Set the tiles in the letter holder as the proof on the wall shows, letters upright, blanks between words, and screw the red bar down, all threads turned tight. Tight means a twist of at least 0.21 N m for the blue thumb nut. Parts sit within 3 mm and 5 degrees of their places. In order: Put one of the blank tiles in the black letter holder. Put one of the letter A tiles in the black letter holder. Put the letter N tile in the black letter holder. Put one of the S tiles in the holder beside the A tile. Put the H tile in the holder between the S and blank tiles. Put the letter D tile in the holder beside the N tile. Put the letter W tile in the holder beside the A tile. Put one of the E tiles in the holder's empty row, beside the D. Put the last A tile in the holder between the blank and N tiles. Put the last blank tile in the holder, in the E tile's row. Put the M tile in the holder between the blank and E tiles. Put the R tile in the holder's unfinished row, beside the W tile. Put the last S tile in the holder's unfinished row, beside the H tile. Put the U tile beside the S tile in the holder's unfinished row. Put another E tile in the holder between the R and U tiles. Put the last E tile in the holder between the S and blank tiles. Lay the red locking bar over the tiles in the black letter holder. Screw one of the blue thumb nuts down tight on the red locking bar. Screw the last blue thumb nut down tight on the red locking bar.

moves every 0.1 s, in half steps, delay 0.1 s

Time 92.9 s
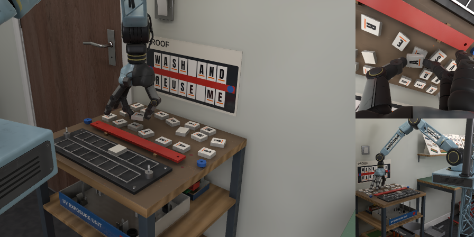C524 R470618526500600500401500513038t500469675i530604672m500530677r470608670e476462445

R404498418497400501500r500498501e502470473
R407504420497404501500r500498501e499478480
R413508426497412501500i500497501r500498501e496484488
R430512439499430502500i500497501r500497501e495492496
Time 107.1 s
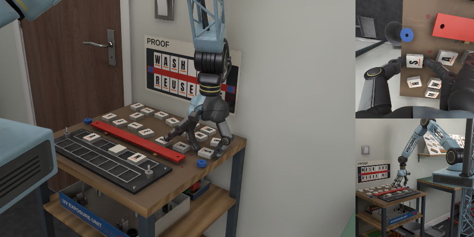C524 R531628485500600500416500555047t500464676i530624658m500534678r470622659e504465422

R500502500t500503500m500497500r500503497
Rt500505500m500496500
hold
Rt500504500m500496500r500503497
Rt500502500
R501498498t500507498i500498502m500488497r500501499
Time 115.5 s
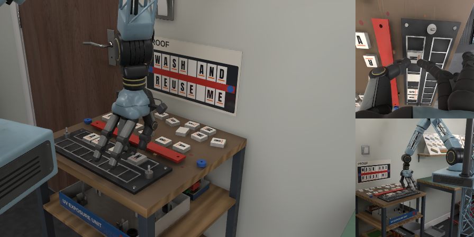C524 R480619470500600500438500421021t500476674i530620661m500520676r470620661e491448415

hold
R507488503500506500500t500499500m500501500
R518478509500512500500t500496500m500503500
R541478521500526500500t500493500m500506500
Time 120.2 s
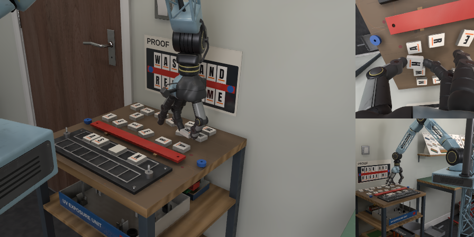C524 R509617497500600501450500587038t500469676i530599675m500530677r470601674e480453433

R377496479499576502500
R383500481499572502500
R387504481499570502500
R387506481499568502500i500498500r500499500
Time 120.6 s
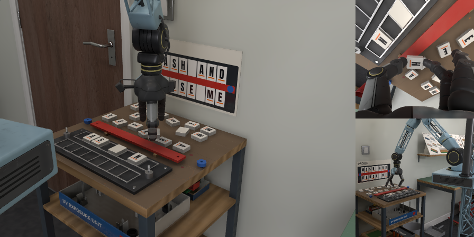C524 R483617493500600500504499600038t500469676i530598675m500530677r470601674e459446439

R391508482499568502500
R399508483500564500500i500498501r500499500
R419510487498552499500i500498501r500497501
R444510490497534501500
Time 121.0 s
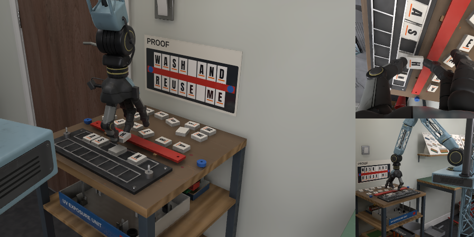C524 R461619489500600500551500586038t500469676i530596676m500530677r470599675e441444443

R472508495499518502500r500496501
R490506498
hold
R499502502
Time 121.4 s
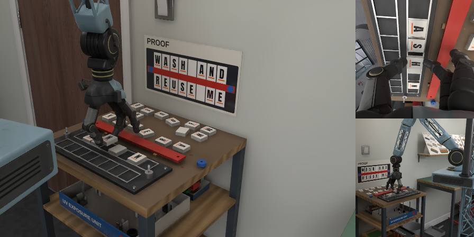C524 R455620488500600500561500579038t500469676i530594676m500530677r470594676e438445444

R500500500
hold
hold
Ri500504498r500502499
Ri500509495r500509495
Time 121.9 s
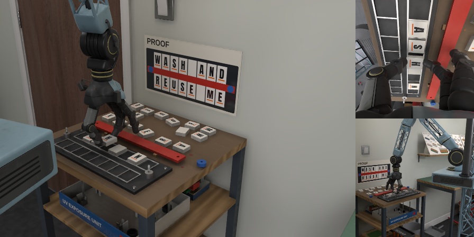C524 R455620489500600500561501580038t500469676i530595676m500530677r470595676e438445444

R500500500i500509495
Ri500509495r500509495
Ri500509495r500509495
R500500500500502500500i500509495r500509495
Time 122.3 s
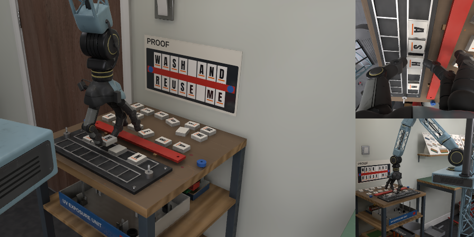C524 R455620489500600500561501580038t500469676i530607670m500530677r470606670e438445444

Ri500509494r500509494
Ri500508494r500508494
Ri500508494r500508494
hold
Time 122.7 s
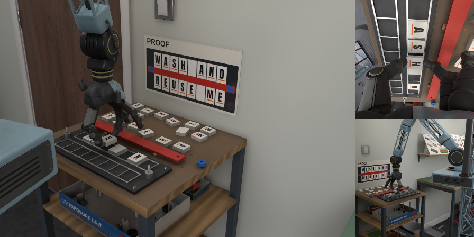C524 R455621489500600500561501579038t500469676i530617663m500530677r470616663e438445444

hold
R502506501
R502514501
R502520501
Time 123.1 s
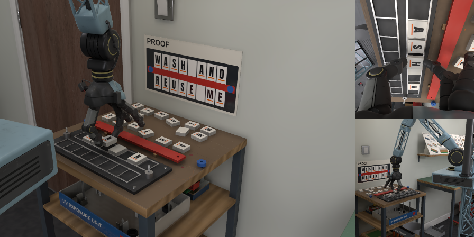C524 R455622489500600500561501579038t500469676i530620661m500530677r470619661e439446445

R502520501
R500514500
R500508500
R500504500503498499500
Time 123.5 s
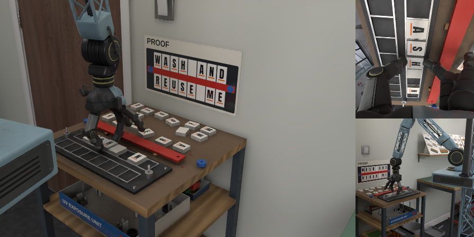C524 R456625489500600499561501579038t500469676i530620661m500530677r470619661e439448447

hold
R500502500500500500500
hold
hold
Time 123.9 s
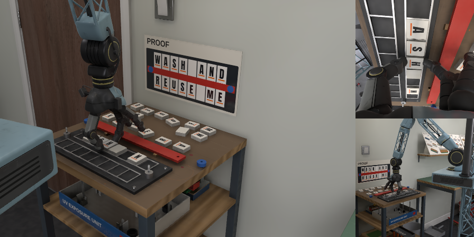C524 R456625489500600500561500579038t500469676i530621660m500530677r470619661e439448447

R500500500t500507498i500503498m500489497
Rt500499500i500499500m500499500
Ri500499501m500501500
hold
R500498500t500499500m500501500
R500494500
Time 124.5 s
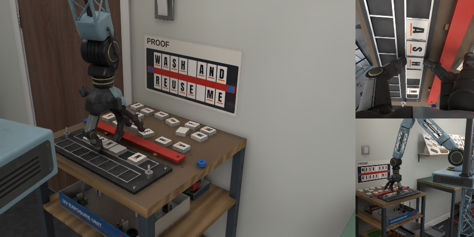C524 R456625489500600500561500579042t500467676i530621661m500532678r470619661e439448447

R500482500t500496500m500503500
R500470500t500496500
R507466505500494500500t500496500i500502498r500503498
R514470512500488500500i500503497
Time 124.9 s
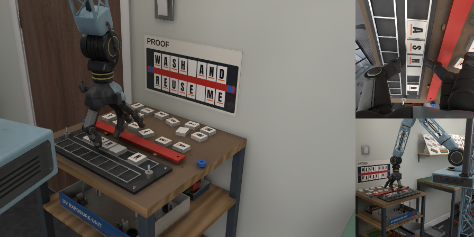C524 R456620489500600500560500580049t500463676i530621661m500535678r470620660e439444444

R532480532498474499500i500503497r500503498
R549486554498458499500i500503498r500503498
R567490574500446500500
R579494588500440500500
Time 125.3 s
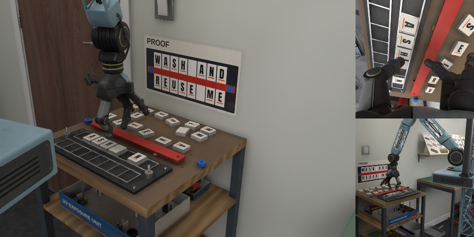C524 R466616500500600500535500594050t500462676i530625657m500535678r470624657e446446444

R587498595500438500500
R588504598500438500500
R589506596500436500500
R587510595500436500500
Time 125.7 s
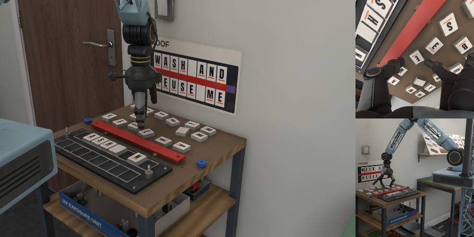C524 R484617520500600499488501599050t500462676i530625657m500535678r470625657e463458449

R582514591502440501500
R574518584503446499500
R560518565503456499500
R542518547503470499500
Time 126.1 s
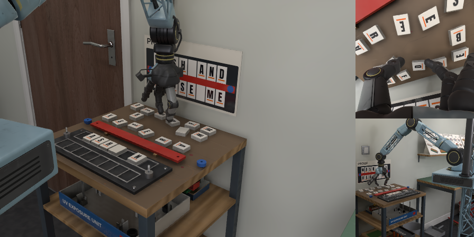C524 R500620537500600499450501586050t500462676i530624657m500535678r470625657e476474454

R522514526503484499500
R507510509
hold
R500502500
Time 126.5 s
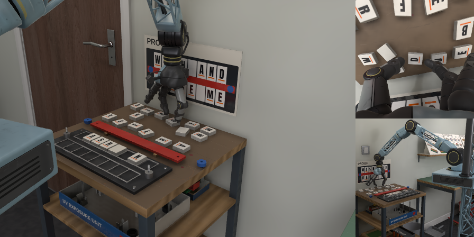C524 R503622541500600500443500582050t500462676i530624657m500535678r470625657e478478455

R500500500500500500500
hold
hold
R500506500t500502500m500499500
R500512500m500497500r500499501
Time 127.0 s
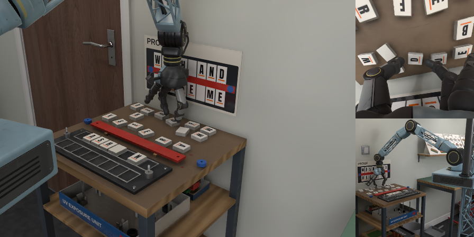C524 R503623541500600500443500582050t500462676i530624657m500535678r470625657e478478455

R500522500t500506499i500497503m500491499r500495504
R500526500t500501500i500500499m500499500r500501500
R500522500i500501499
R500512500m500504501
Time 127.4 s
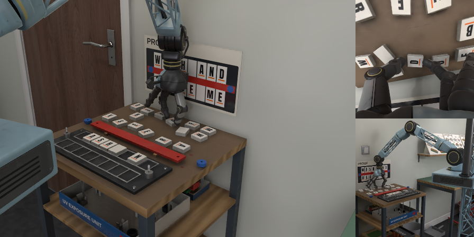C524 R503627541500600500443500583042t500465676i530623658m500531677r470623658e479482457

hold
R500502500t500499500
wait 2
R500502500t500504500m500497500
Rt500505500m500495500
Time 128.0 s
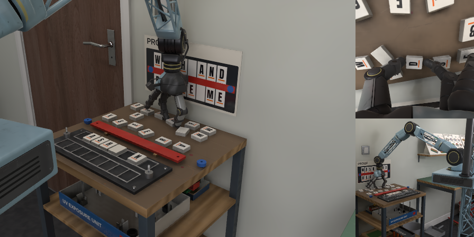C524 R503628541500600500443500582045t500465676i530625657m500533678r470625657e479482457

hold
R501502498i500499501m500495499r500499501
Rt500507498i500495505m500486496r500494505
R501498498t500513496i500493506m500478493r500493506
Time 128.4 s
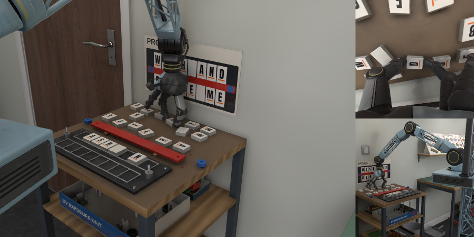C524 R503628541500600500443500582040t500468676i530624658m500531678r470623658e479482457

R501484498t500514496i500492507m500479493r500492506
R501468498t500515495i500491507m500478493r500492506
R499462493500494500500t500515496i500493505r500492506
R497468481500484500500i500494504r500492505
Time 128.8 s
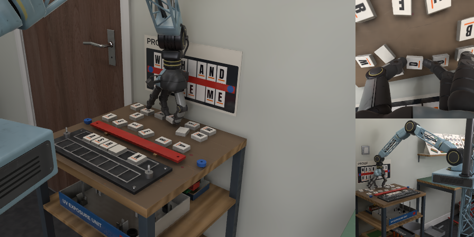C524 R503623540500600500442500582038t500468676i530612667m500529677r470613666e479478455

R491476458500466500500i500495503r500492505
R488480433500448500500i500495503r500492505
R483484407497434501500i500494503r500492505
R481486391497424501500i500494503r500492504
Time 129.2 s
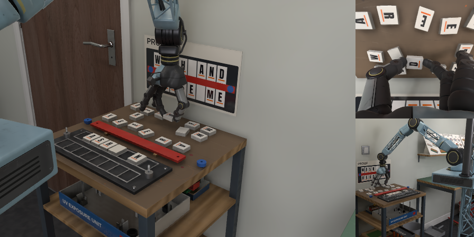C524 R501619527500600500417500556038t500468676i530605671m500529677r470603672e482468446

R479490381499420502500i500495503r500493503
R478492377499420502500i500494503r500494502
R478496377497420501500
R478498377497420501500
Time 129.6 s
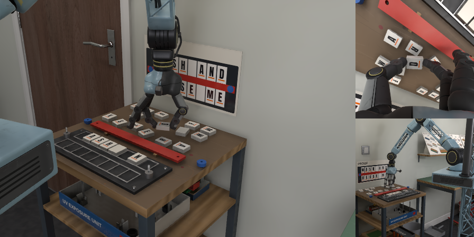C524 R496617501500600501400500500038t500468676i530598675m500529677r470595676e488456430

R478502377497422501500i500497501r500500501
R480506378497422501500
R479510386497424501500
R482510396497430501500
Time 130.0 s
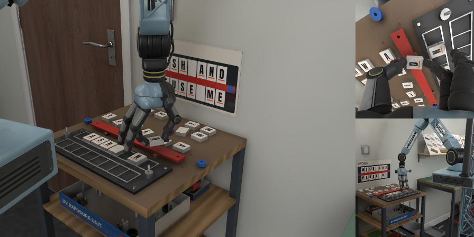C524 R491618476501600501417501445038t500468676i530595676m500529677r470595676e492449416

R485510419497446501500
R491510442499462502500
R493508469499480502500
R496506488
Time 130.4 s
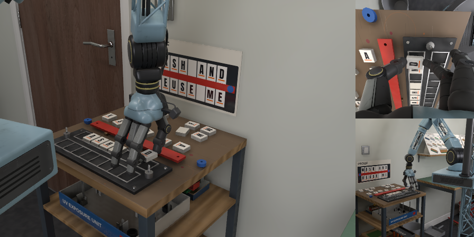C524 R489620463500600501438500422038t500468676i530595676m500529677r470595677e494447411

R499504497498500499500
R500502500498500499500
hold
hold
